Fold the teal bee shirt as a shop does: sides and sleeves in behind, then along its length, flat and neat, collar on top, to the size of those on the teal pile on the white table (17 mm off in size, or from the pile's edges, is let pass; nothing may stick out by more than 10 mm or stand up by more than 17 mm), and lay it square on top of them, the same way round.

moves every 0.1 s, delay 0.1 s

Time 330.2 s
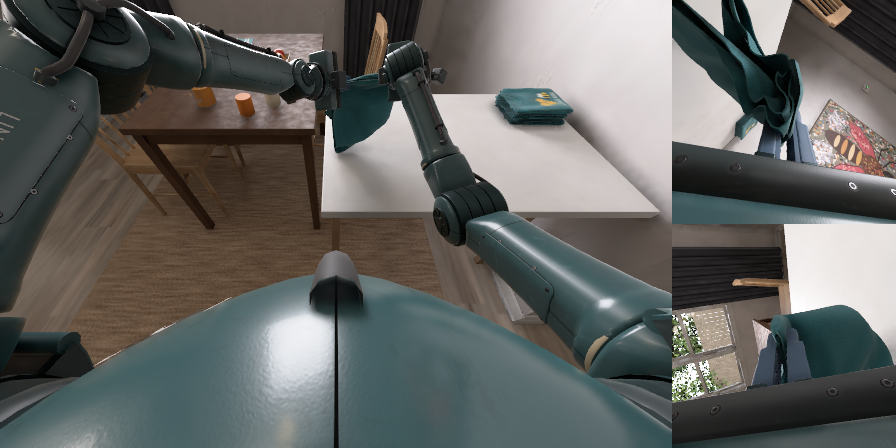C554 R539569423514545588511588454008e550571306 L507568415550534579489411545007e442519314 E500554

R503503489500502500500 L499503491
R504506483500503499500 L500505485499502500500e494491498
R504507478500504499500 L501507480499503500500e491490497
R505509474500504500500 L501509477500504500500e486493497
R505510472500505500500 L501510476500505500500e486495498
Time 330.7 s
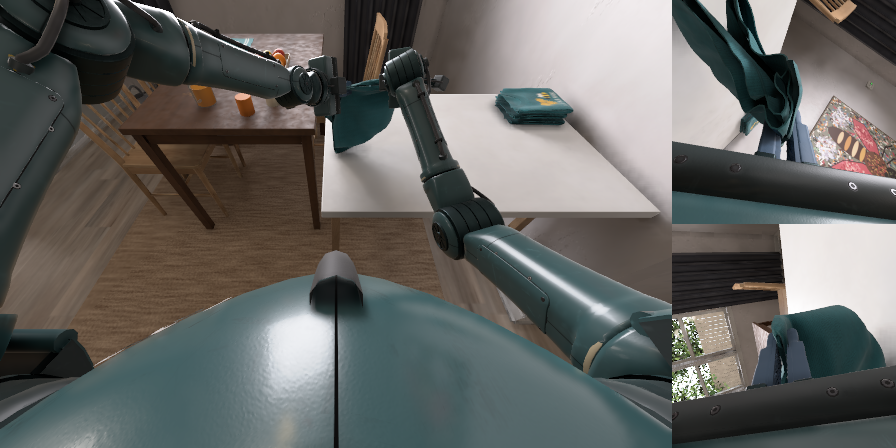C554 R540570415517545588509588453008e551580301 L508570408553535577491412546007e438516313 E500554

R505512472500505499500 L502510476500505500500e487497498
R505512472500505499500 L502511476500504500500
R504513472500505500500 L502512477500504500500
R504513473501504500500 L501513478500504500500
R504515474501504500500 L502515478500504500500
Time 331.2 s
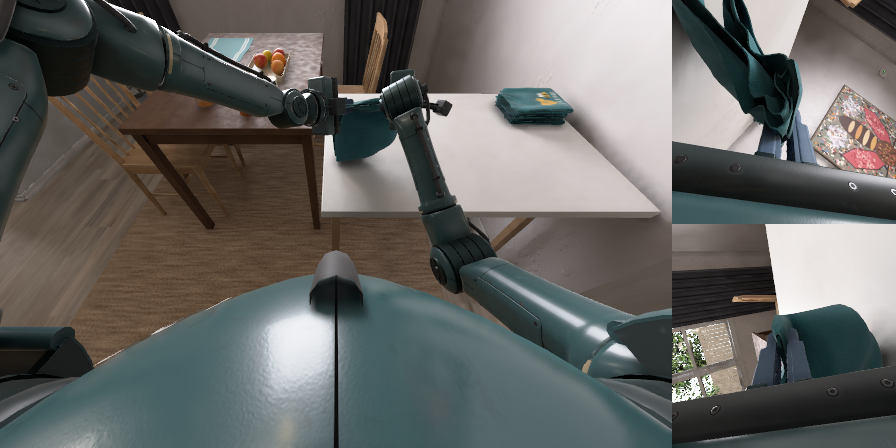C554 R541576400524545586505588453008e552591291 L509576396559534573495411546007e432515312 E500554

R504517474500505500500 L502516478500504500500
R504517474501505500500 L502517478500504500500
R503518474501504499500 L502517478501504500500
R503518475501504499500 L501517478501503500500
R502518476501503500500 L500517478501503500500
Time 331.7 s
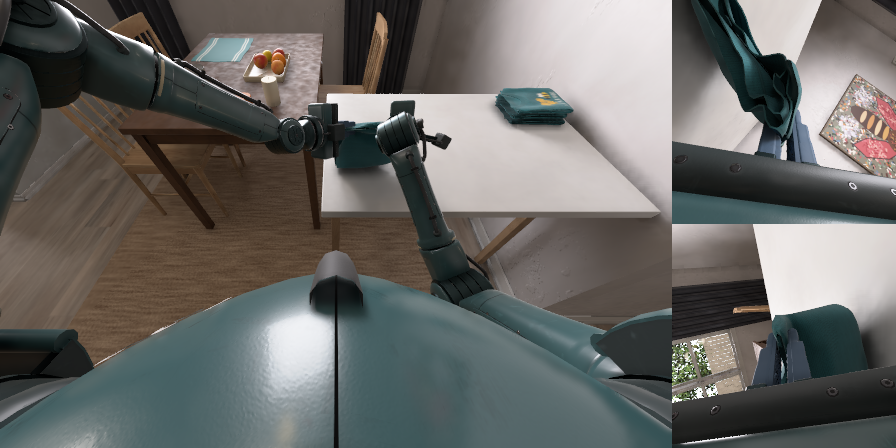C554 R543585386531543585502589454008e553601279 L510585384564534569498411545007e428518312 E500554

R501518476502502500500 L500517478502502500500e487518501
R501518475504501500500 L500518478504501500500e481525500
R500518476505501500500 L500518477505501500500e481529499
R500518476505501500500 L500518477505501500500e483530498
R501518478504501500500 L500516478504501499500e486529498
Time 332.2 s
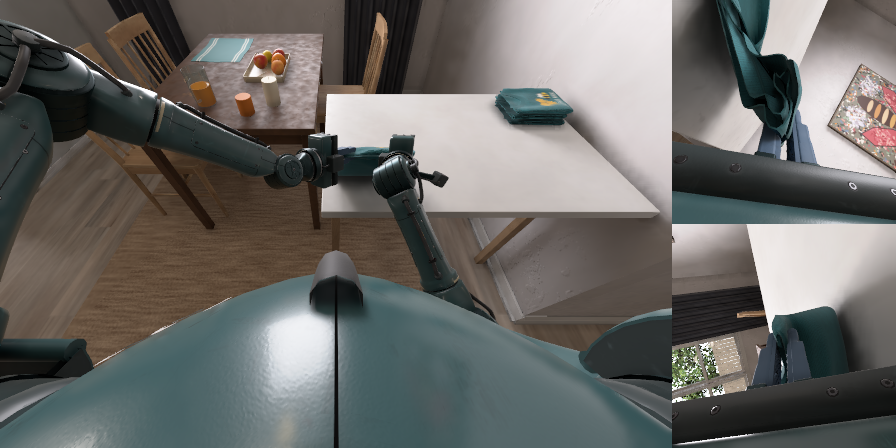C554 R543594373533538587501592460008e556608263 L510594372566530569500408540007e420531312 E500554

R500516480504501500500 L500515480504501499500e488525496
R500512485503501500500e501506479 L500512485503500500500e492521497
R501509490 L499509489502500500500e493514497
R501505496501500500500 Le496509498
L500501498
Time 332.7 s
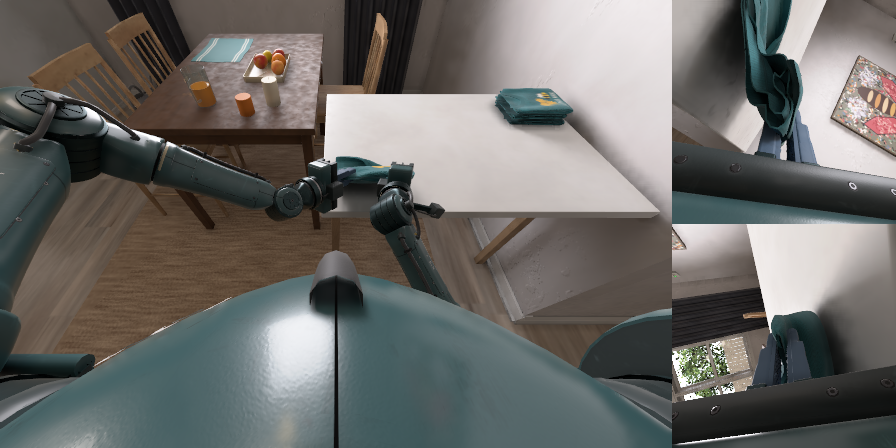C554 R543601364534533588500594465008e558611254 L510601364567525570500406534007e416541311 E500554

hold
R500499500
hold
R500500500
hold
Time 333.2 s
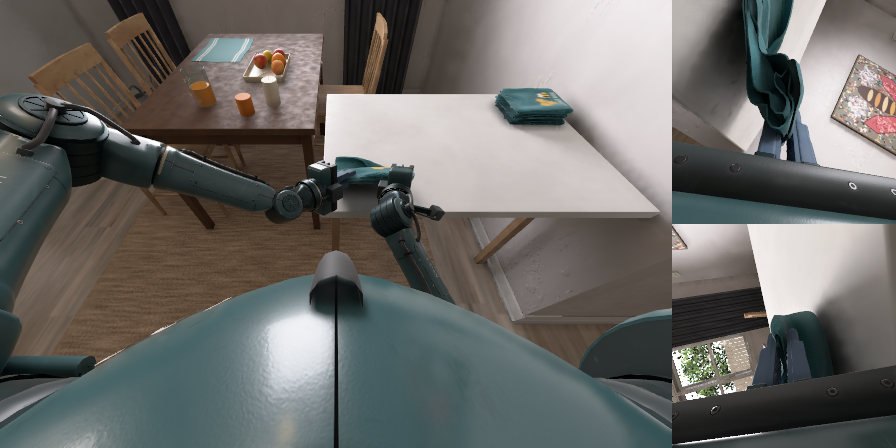C554 R543602364534532588500594465008e558611253 L510601363567525570500406534007e416542310 E500554

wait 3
R501502497 L500501497501500500500
R501504494501500500500 L500504494502500500500
R500506490503500500500 L500507490502500500500e495512497
R500508488503500500500 L499509487503500500500e493518495
R500510486503500500500 L499510486504500500500e495519495
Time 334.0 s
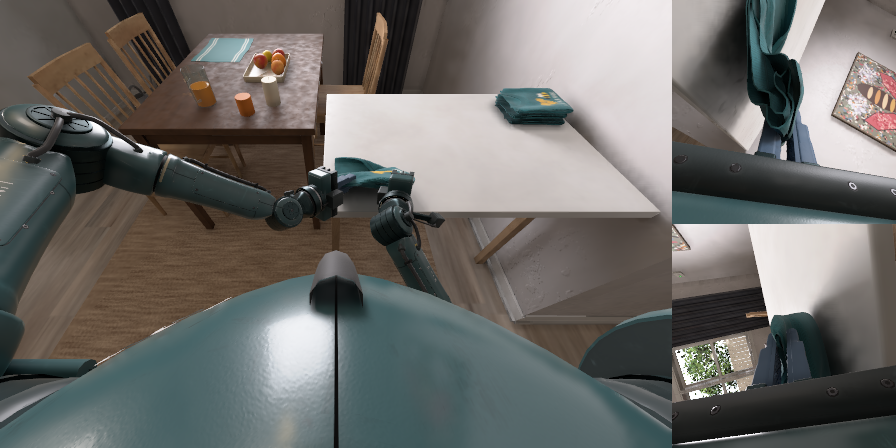C554 R543604360534530589500595468008e559612248 L510604359567523571500405531007e414546309 E500554

R500512486504500500500 L500511486504500500500e495521494
R501514487504501500500 L500512486504500500500e494524492
R500513488504500500500 L499512488504500500500
R500514488505500500500 L500514488505500500500
R501515488506500500500 L500515488506500500500
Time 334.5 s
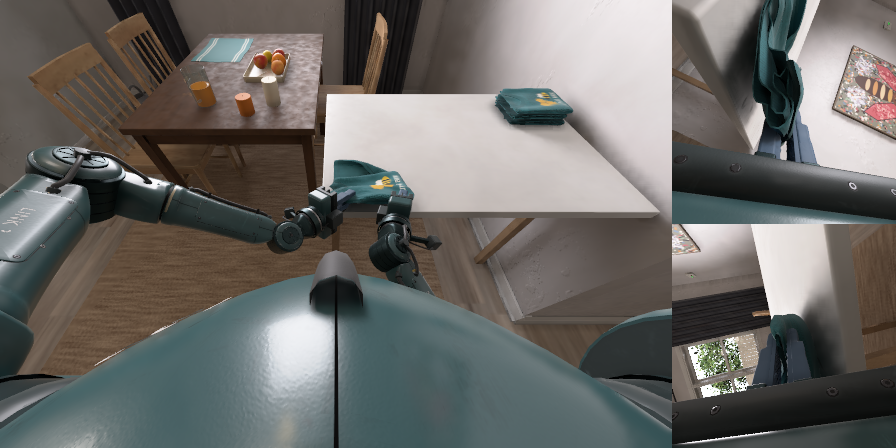C554 R543611353534523591500597476008e562613239 L510611352567517572500403523007e413557306 E500554

R500515490507500500500 L500516489506500500500
R500515492507500500500 L500516491507500500500
R501515495507500500500 L500515495507500500500
R501514498507500501500 L500514498507500500500
R500513500506501501500 L500512500506500500500e503518492
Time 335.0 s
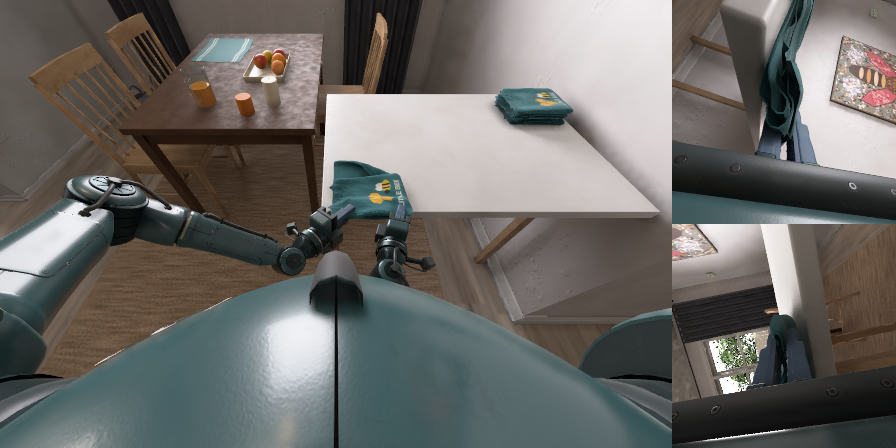C554 R543620349534511594500599489008e565612233 L510619349567508574500401511007e416567303 E500554

R500511500506501500500 L499511500505500500500e501518491
R500508500505500500500 L499509500505500500500
R501505500503500500500 L500506500
R501502500 L500502500502500500500
R500501500
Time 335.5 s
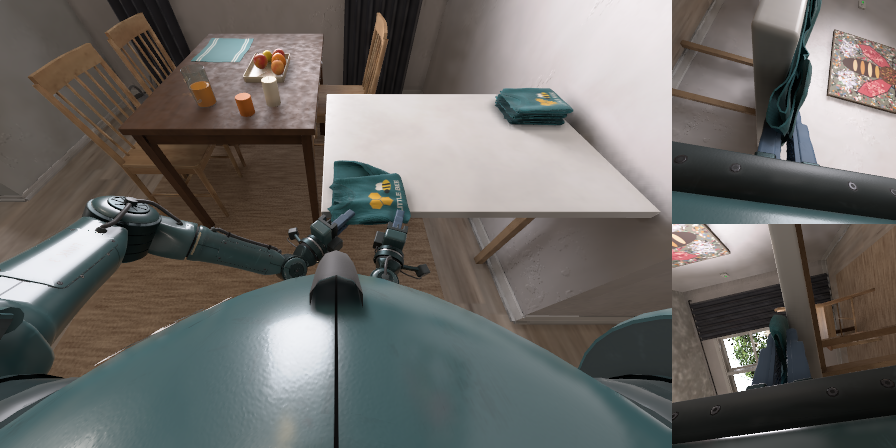C554 R543623349534504594500600496008e565612234 L510623349567503574500400503007e417573301 E500554

hold
hold
R500500500500500500517 L500500500500500500517
hold
hold
hold
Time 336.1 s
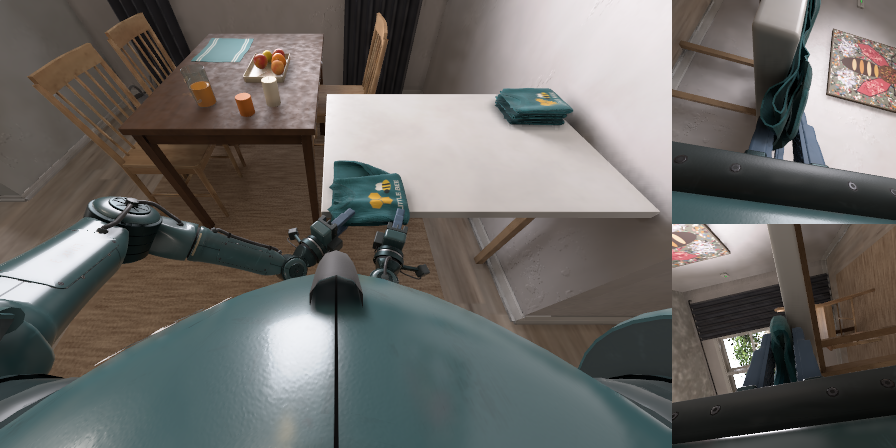C554 R543623349534504594500600496025e565612235 L510623349567502574500400503024e417573301 E500554

hold
hold
R500500500500500500520 L500500500500500500525
hold
hold
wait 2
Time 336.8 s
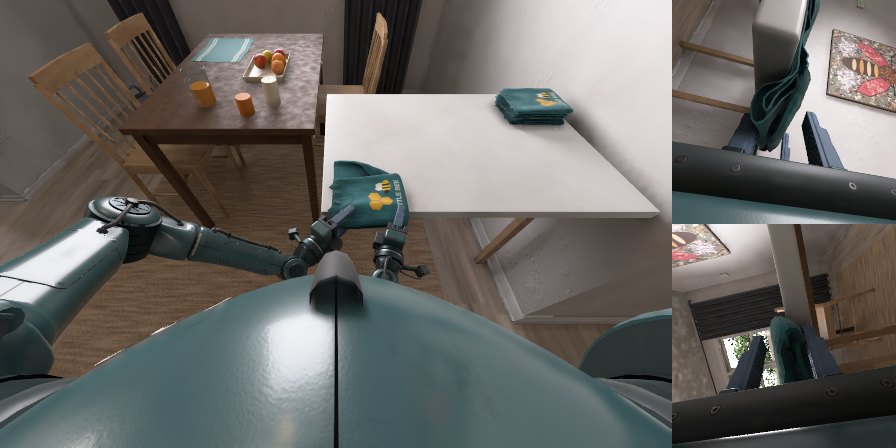C554 R543623349534504594500600496045e565612235 L510623349567502574500400503049e417573301 E500554

hold
R500500500500500500521 L500500500500500500530
hold
hold
hold
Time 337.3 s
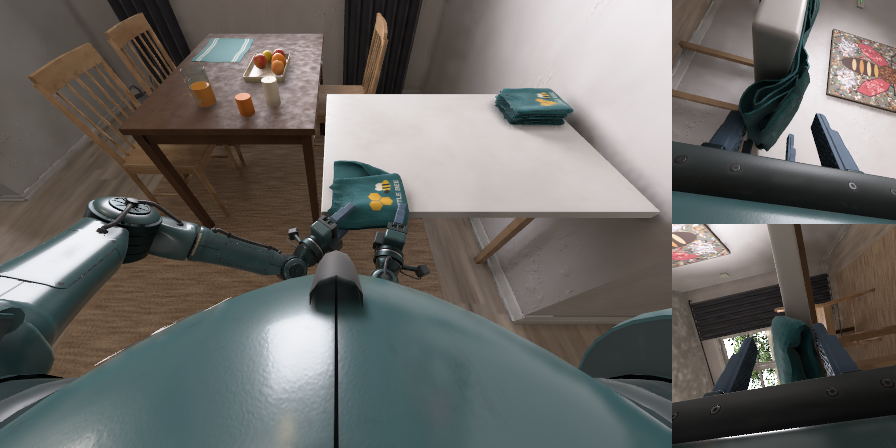C554 R543623349534504594500600496066e565612235 L510623349567502574500400503073e417573301 E500554

hold
hold
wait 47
Re504500503
Re511499507
Re515498511
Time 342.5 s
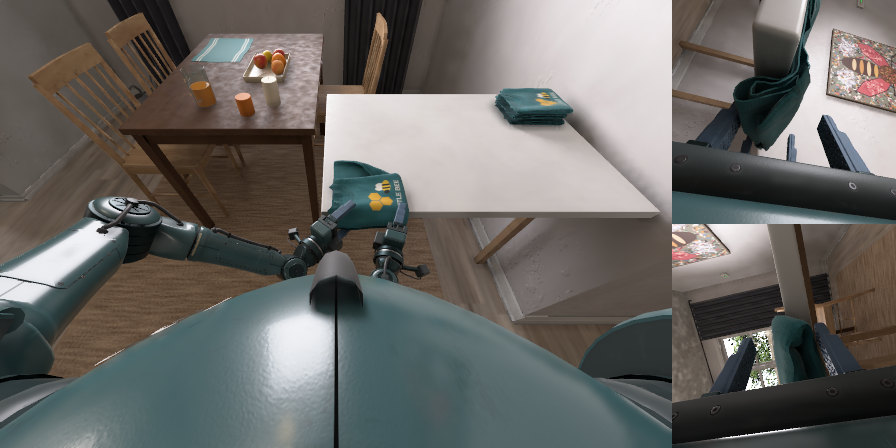C554 R543623349534504594500600496066e567612236 L510623349567502574500400503079e417573301 E500554

R499500496 L497500496
R497500489e506499496 L492500490
R494500480 L485500481
R491500473 L479500474
R490498473e503498483 L477500474e474502485
